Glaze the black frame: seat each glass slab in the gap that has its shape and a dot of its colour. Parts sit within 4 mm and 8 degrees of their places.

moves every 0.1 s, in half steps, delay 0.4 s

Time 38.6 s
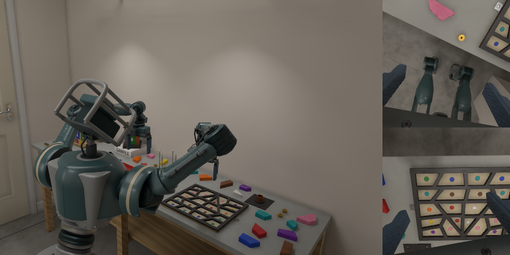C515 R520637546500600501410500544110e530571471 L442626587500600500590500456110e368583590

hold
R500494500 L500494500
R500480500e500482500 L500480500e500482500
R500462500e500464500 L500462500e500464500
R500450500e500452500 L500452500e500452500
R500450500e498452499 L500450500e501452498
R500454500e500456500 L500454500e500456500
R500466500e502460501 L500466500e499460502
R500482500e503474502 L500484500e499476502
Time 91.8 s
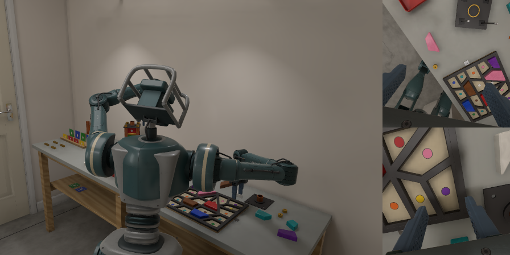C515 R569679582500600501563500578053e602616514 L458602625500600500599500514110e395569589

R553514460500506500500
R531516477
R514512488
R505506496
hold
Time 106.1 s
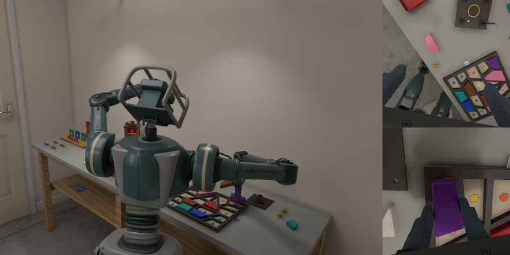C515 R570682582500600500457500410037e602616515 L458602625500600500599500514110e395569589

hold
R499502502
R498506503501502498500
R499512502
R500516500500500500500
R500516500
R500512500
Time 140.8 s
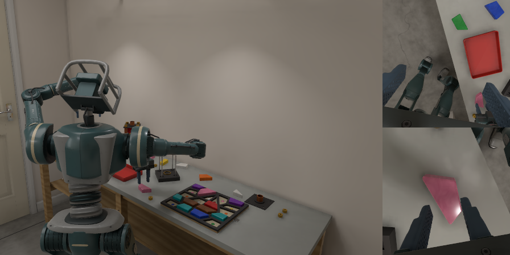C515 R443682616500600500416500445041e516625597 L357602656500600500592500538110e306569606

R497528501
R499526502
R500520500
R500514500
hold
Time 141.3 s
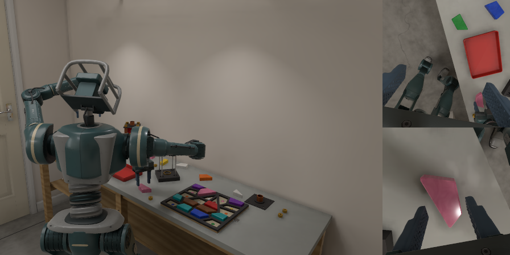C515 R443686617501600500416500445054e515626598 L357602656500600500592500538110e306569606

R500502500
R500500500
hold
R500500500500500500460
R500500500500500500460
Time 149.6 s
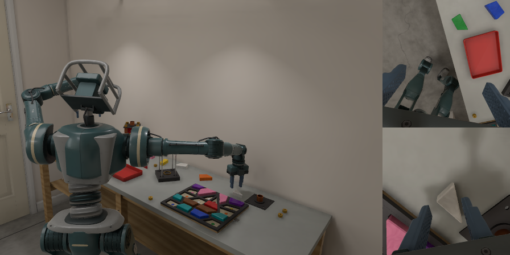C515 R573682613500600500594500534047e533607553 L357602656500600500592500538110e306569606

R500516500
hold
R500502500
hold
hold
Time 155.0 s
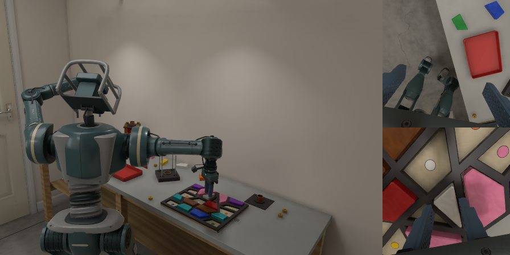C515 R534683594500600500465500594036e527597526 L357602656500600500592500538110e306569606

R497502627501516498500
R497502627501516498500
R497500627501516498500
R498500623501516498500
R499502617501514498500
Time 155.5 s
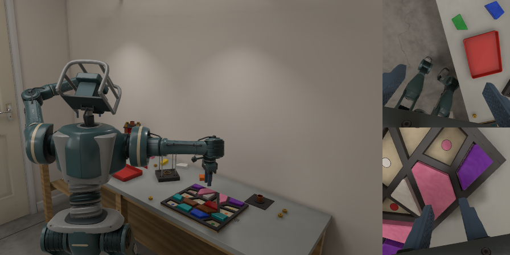C515 R533678612500600500473500596036e532603543 L357602656500600500592500538110e306569606

R501506599501512498500e471518594
R500512577501510498500
R501512552
R501514526501502498500
R501510510
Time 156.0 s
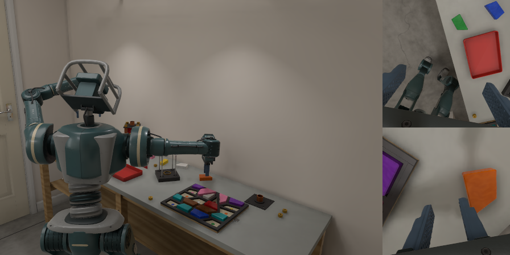C515 R533679647500600500488500599036e530613573 L357602656500600500592500538110e306569606

hold
hold
R500500500
hold
R500502500500500500527
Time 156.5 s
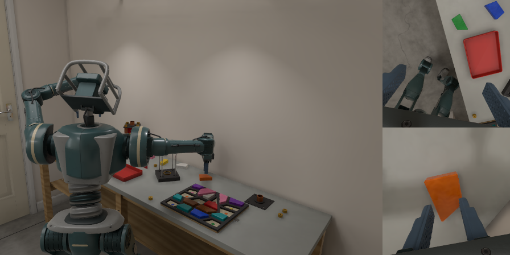C515 R532682659500600500493500600036e524615586 L357602656500600500592500538110e306569606

R500508500
R500514500500502500500
R500522500
R500526500
R500530500
R500524500
R500518500
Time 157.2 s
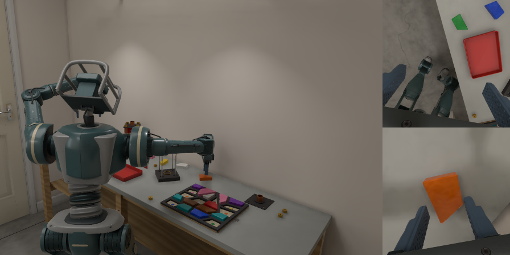C515 R532684660500600500494500600055e524616586 L357602656500600500592500538110e306569606

R501510498
hold
R500500500
hold
hold
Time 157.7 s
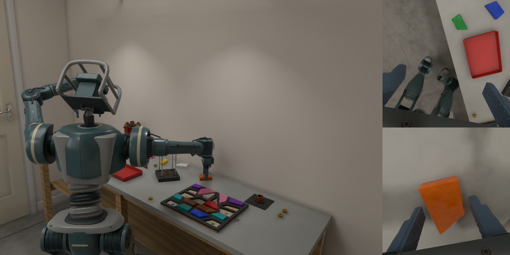C515 R532690660500600500494500600063e524618587 L357602656500600500592500538110e306569606

R500500500500500500460
R500500500500500500460
R500500500500500500460
R500500500500500500460
R500500500500500500490
R500500500500500500490
R501494498500502500490
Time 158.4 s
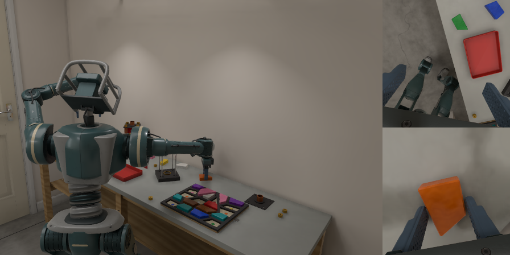C515 R532691660500600500494500600049e524618587 L357602656500600500592500538110e306569606

R501484494500506500500
R503468483500518500500
R505454468500536500500
R510444452500556500500
R513444436500572500500
R515456425500582500500
R516476423500588500500
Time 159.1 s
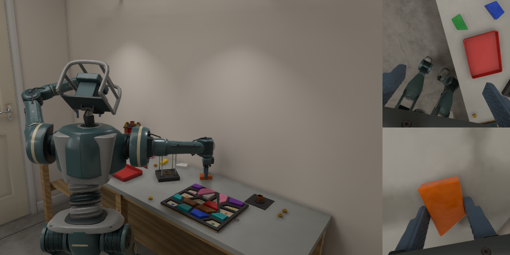C515 R533688658500600500500500600049e525617585 L357602656500600500592500538110e306569606

R516490423499590502500
R517496422499590502500
R516498421500588500500
R516500421500588500500
R517500422500590500500
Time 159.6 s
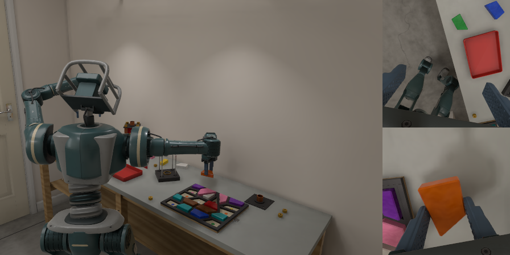C515 R536676642501600500560499580049e531611567 L357602656500600500592500538110e306569606

R516498423497590501500e497484432
R516498423497590501500
R516498423500590500500
R516500421500590500500
R516498421498588499500
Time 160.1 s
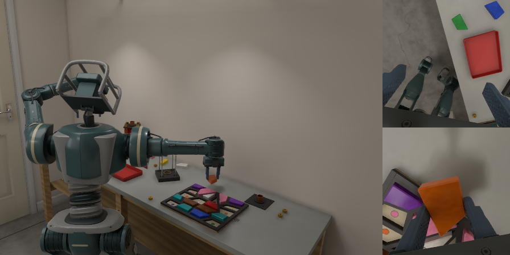C515 R541676621500600501599500512049e533604548 L357602656500600500592500538110e306569606

R517498422497588501500e479480438
R516498423498588499500e476484439
R516498423500590500500e474482442
R516498423500590500500e472480443
R517500422497590501500e471484447
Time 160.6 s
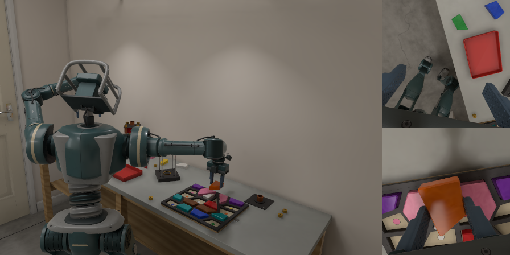C515 R545675601500600500577500436049e529599530 L357602656500600500592500538110e306569606

R516500423497588501500e471486452
R514502427498584499500e470484456
R515510429498580499500e473488463
R513522440498570499500
R509532454500554500500
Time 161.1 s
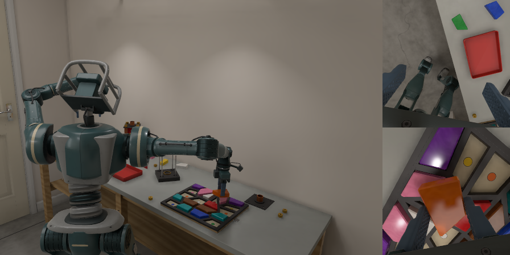C515 R550675580500600500507500400049e522594515 L357602656500600500592500538110e306569606

R506534471500534500500
R503526483500518500500
R501516494
hold
R500500500500500500500
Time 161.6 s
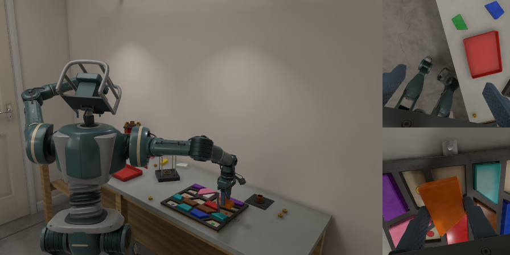C515 R553680563500600500444500417049e516592507 L357602656500600500592500538110e306569606

R500498500
hold
R500500500
R502504501
R502510501
R499516502
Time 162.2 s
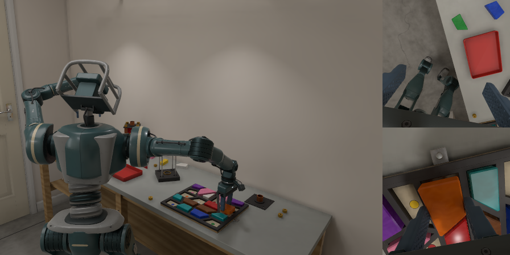C515 R554684561500600500437500422049e517592507 L357602656500600500592500538110e306569606

R498516499
R500514500
R500510500
hold
hold
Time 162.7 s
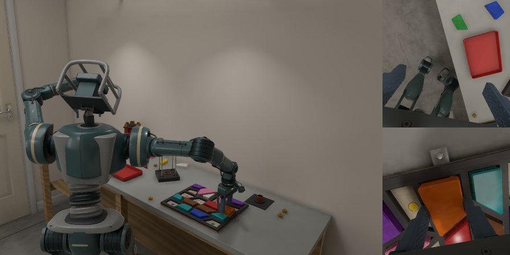C515 R554686561500600500438500422049e517593508 L357602656500600500592500538110e306569606

R500502500500500500510
R500502500500500500504
hold
hold
R500498500
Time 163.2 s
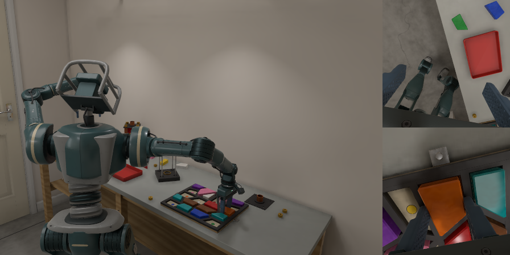C515 R554688561500600500437500422049e518593508 L357602656500600500592500538110e306569606

R500490500
R500478500e494498491
R498464503500498500500e490492489
R491456511500494500500e491488492
R478458524500486500500e495490497
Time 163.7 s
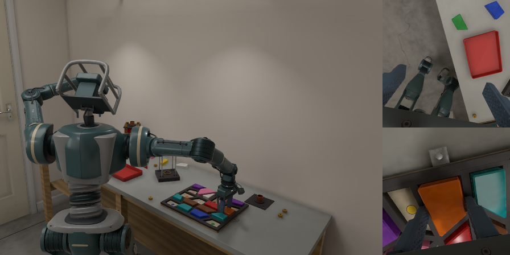C515 R554688561500600500437500422053e518594508 L357602656500600500592500538110e306569606

R466464540500478500500
R456478557500470500500
R448492567499466502500
R450500563499466502500
R458500549500472500500
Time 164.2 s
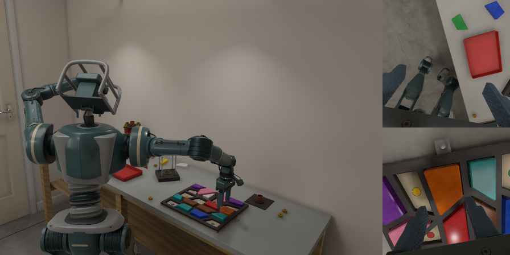C515 R551678565500600500443500418053e516591506 L357602656500600500592500538110e306569606

R473500533502482501500
R487500518502492501500
R496500507
hold
hold
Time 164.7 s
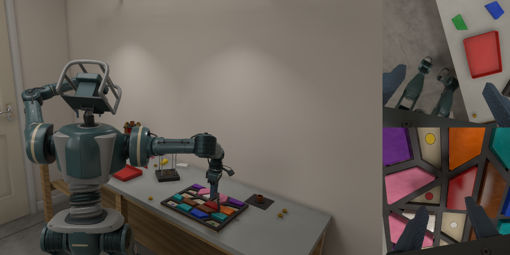C515 R539677580500600500467500405053e520591513 L357602656500600500592500538110e306569606

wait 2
B501501500
B506506500
B512513499
B519521498
B524527498
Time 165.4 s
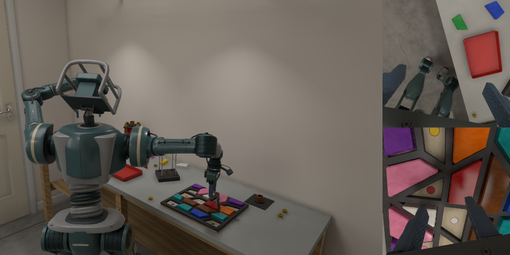C515 R538677581500600500469500405053e521591514 L357602656500600500592500538110e306569606

B528531498
B530533498
B531535498
B531535498
B530532498
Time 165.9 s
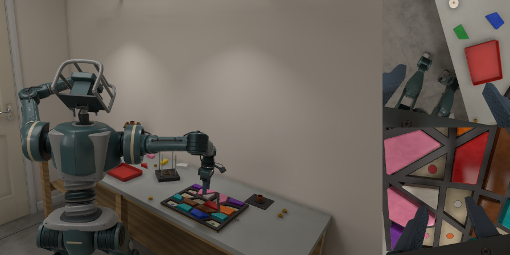C515 R528677589500600500469500405053e513591521 L348602665500600500593500538110e298569613

B526528498
B521523499
B516518499
B510511499
hold
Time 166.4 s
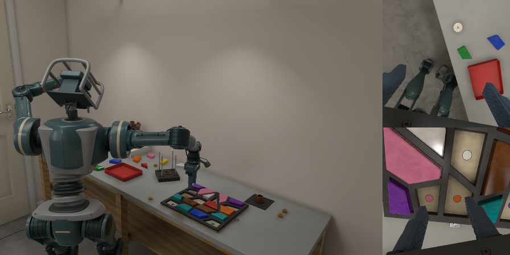C515 R510676603500600500468500405053e495591535 L331602681500600500593500537110e280569629

hold
hold
hold
hold
hold
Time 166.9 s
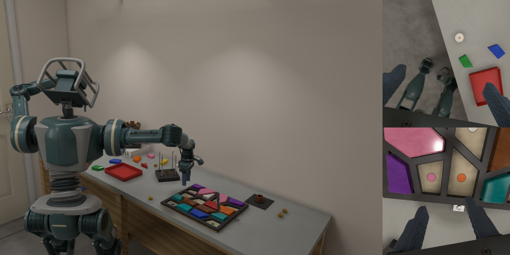C515 R504677609500600500468500405053e486591542 L324602687500600500593500537110e272569637

hold
R493490503500498500508
R484476507500494500500
R459460517500486500500
R432450531500476500500
R405446548500466500500e511504516
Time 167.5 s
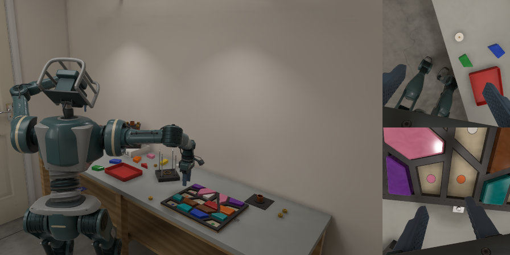C515 R504676608500600500468500405053e487591542 L325602686500600500593500537110e272569637

R387450562500458500500e526514542
R379464572500454500500e540528576
R378482578497452501500
R383494585499452502500
R388500591500452500500
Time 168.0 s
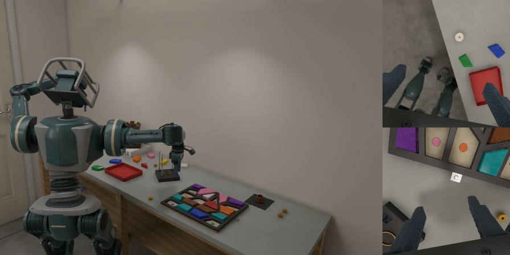C515 R491666615500600500484500401061e487590543 L325602686500600500593500537110e272569637

R394500597500452500500
R397500604502454501500
R402502611502454501500
R409502615502452501500e452558660
R416500620500452500500
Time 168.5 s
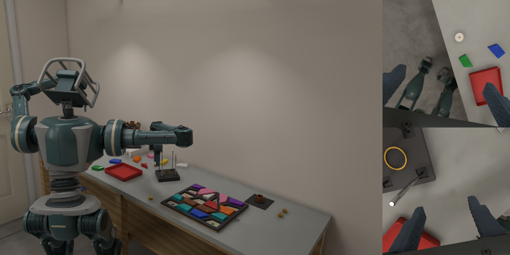C515 R457661639501600499530499405061e498601572 L325602686500600500593500537110e272569637

R422500624503452499500
R429502628502452501500
R439506631502452501500
R445518637502452501500
R452532637503452499500
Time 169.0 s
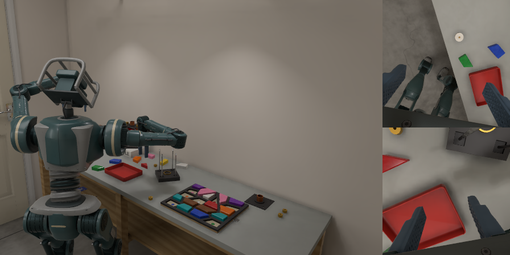C515 R433661668500600499567499425061e490618615 L325602686500600500593500537110e272569637

R461550633503454499500
R472560623503460499500
R482566599503468499500
R489562575504476500500
R496548545504486500500
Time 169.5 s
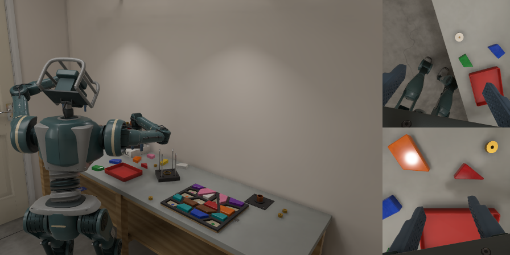C515 R418666702500600499592499460061e466622642 L325602686500600500593500537110e272569637

R500534523504494500500
R504518509503498499500
hold
hold
hold
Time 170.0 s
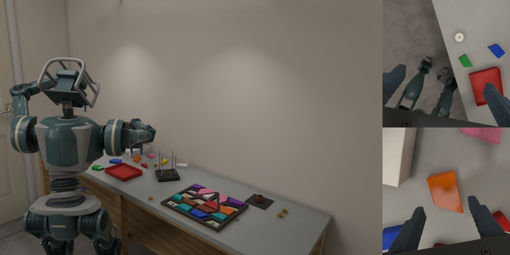C515 R413681722500600499598500481061e443623653 L325602686500600500593500537110e272569637

hold
R501508503
R501518503
R499530502
R499534502
R499530502
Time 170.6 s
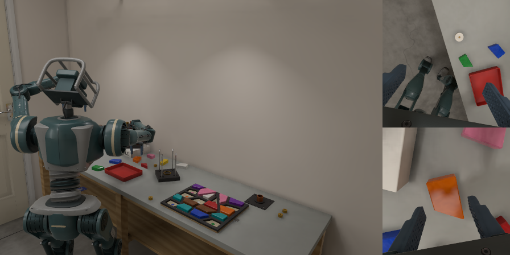C515 R414683722500600500598500482061e442624653 L325602686500600500593500537110e272569637

R500522500
R501512498
R500504500
hold
hold
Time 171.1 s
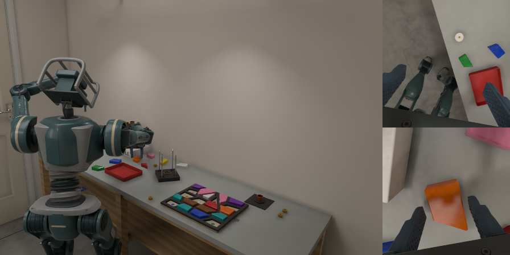C515 R413690723500600500598500482061e440627653 L325602686500600500593500537110e272569637

R500500500500500500460
R500500500500500500460
R500500500500500500460
R500500500500500500460
R500500500500500500490
R500500500500500500490
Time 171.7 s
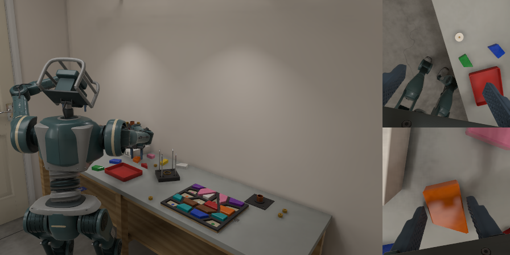C515 R414691723500600500598500482053e440627653 L325602686500600500593500537110e272569637

R500498500500500500490
R497490493
R496476484500498500500
R492456455500492500500
R486440426499486502500
R486434400499482502500
R489434383497478501500
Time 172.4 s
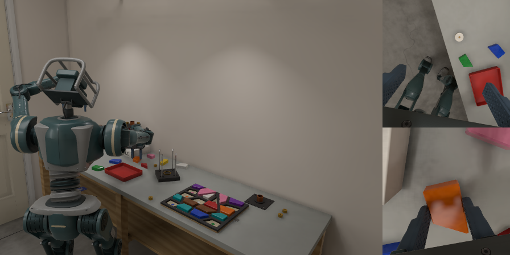C515 R413690722500600500598500482046e441627653 L325602686500600500593500537110e272569637

R497442370497476501500
R510450361497474501500
R526466357497474501500
R541482356497474501500
R558494362496472500500
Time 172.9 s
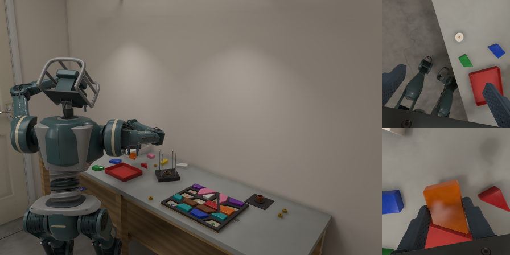C515 R411677706500600501600500492046e460625646 L325602686500600500593500537110e272569637

R574498371497472501500
R588500383497474501500
R600500390497474501500
R608498399497472501500
R615498406499472502500
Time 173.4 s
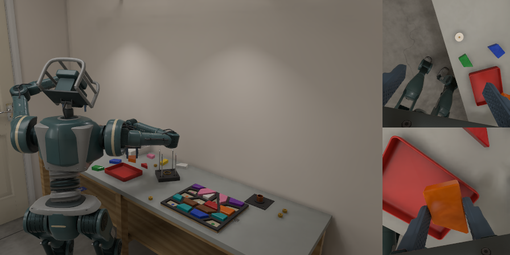C515 R417668670500600501599500516046e481622627 L325602686500600500593500537110e272569637

R619498413499474502500e512416318
R622498419500474500500
R624498423502474501500
R628500424500474500500
R627504423500474500500e446456385
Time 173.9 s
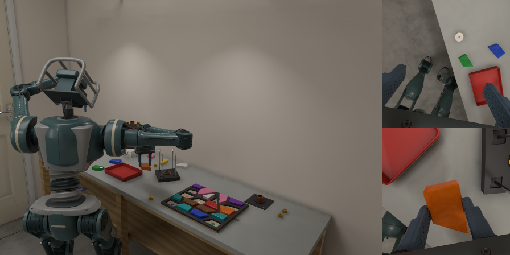C515 R445668639500600500591500542046e499608587 L325602686500600500593500537110e272569637

R626510424500472500500
R618524425500474500500
R610540427501474498500
R588552436501478498500e483502473
R565556451498484499500e497514489
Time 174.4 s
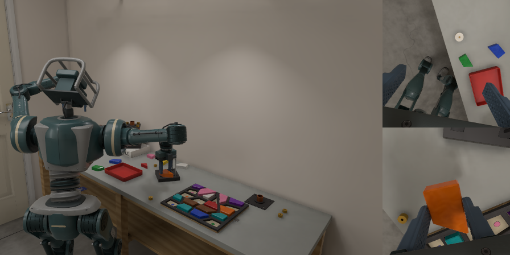C515 R477668619500600500578500562046e489590548 L325602686500600500593500537110e272569637

R538548469498490499500
R519534484
R507518492
R501506498500498500500
hold
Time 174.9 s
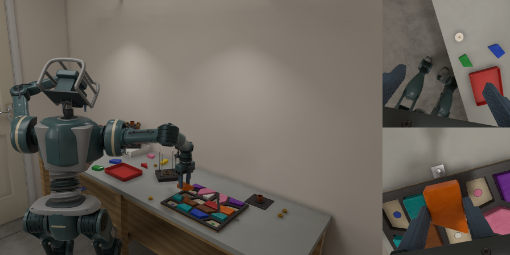C515 R503679601500600500565500576046e483589537 L325602686500600500593500537110e272569637

hold
R501502503
R500506504
R501512503
R500516500
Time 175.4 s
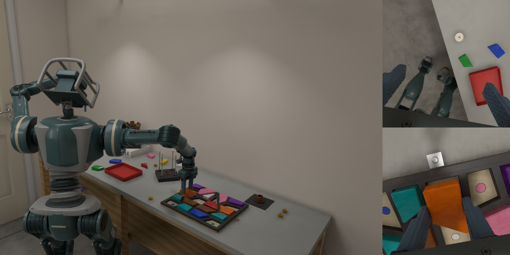C515 R506684599500600500562500578046e484590538 L325602686500600500593500537110e272569637

R498516499
R499512502
R500506500
R500502500
hold
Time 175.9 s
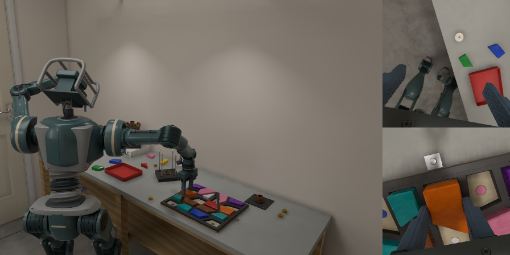C515 R506686599500600500563500578046e485591539 L325602686500600500593500537110e273569637

hold
R498502499500500500510
R498502499500500500504
R500502500
hold
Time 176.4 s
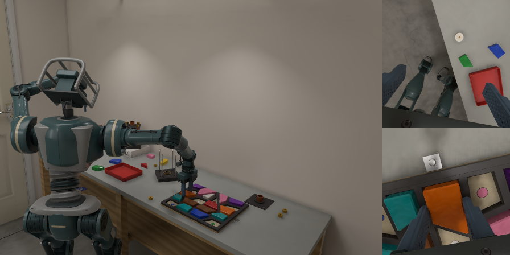C515 R506688599500600500562500578046e485591540 L325602686500600500593500537110e272569637

R500494500
R500484500
R502468504
R504452509500498500500
R509442527500496500500e498498499
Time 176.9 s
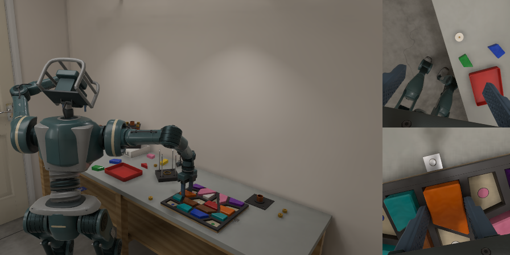C515 R505688599501600500562500578050e485591540 L325602686500600500593500537110e272569637

R519442554500494500500e515510518
R527454587500490500500
R531470615499486502500
R527484633500482500500
R520494641500482500500
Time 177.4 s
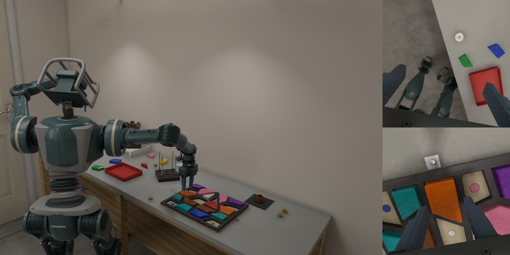C515 R506678601501600500561500579050e484589539 L325602686500600500593500537110e273569637

R510500644501482498500
R502502646501484498500
R491502646501484498500
R480500645501482498500
R471500644501482498500
